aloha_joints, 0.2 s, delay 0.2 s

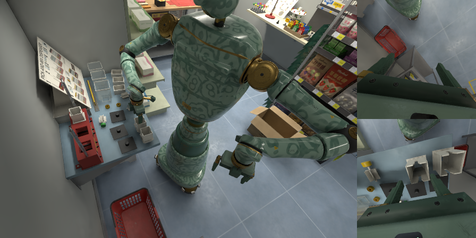R joints 31 49 -64 123 77 -108 118, 306 -211 885, 4 -1 -100, 32 95 0, 70. L joints 40 86 -52 134 107 -98 98, 295 357 1025, 0 -1 -100, -34 94 -1, 110. Torso joints 429. Base. Camera 679 347 1680, -52 -37 -77, -68 73 10
[0.694, 1.493, -0.904, 2.338, 1.861, -1.703, 1.707, 1.00, 0.549, 0.860, -1.121, 2.154, 1.351, -1.880, 2.065, 0.63, 0.429, 0.000, 0.000, 0.000]

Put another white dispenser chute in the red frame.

[0.694, 1.493, -0.904, 2.338, 1.861, -1.702, 1.706, 1.00, 0.552, 0.830, -1.140, 2.146, 1.390, -1.908, 2.098, 0.63, 0.429, 0.000, 0.000, 0.000]
